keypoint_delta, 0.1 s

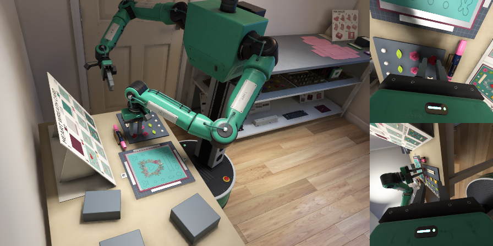R -269 721 1145, 39 44 -81, -18 90 40, 31. L -112 777 888, 0 100 0, -89 0 -45, 23. Base. Camera 1666, 9 62 78, 99 -14 0

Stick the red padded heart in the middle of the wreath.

R500500500500500500500500500 L497511501487500494512501507 B500500500
